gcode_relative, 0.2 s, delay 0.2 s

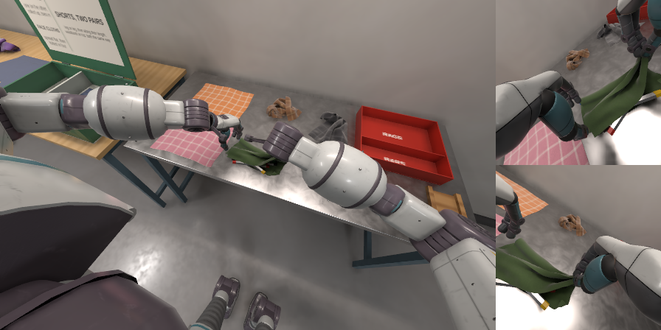R 588 86 102, 4 1 -100, 100 -3 4, 0, tips 23 55 151, 29 68 154, 6 67 153. L 583 298 83, 3 -1 -100, -98 17 -3, 57, tips 21 -19 153, 30 -96 154, 6 -97 155. Base. Head 24 57. Camera 156 28 670, 49 22 -84, 41 -91 0

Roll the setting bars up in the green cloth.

T1 G91 G1 X13.1 Y-1.7 Z3.7 A0.0 B0.2 C-1.1 S0.0
T2 G91 G1 X0.0 Y0.0 Z0.0 A0.0 B0.0 C0.0 S57.2
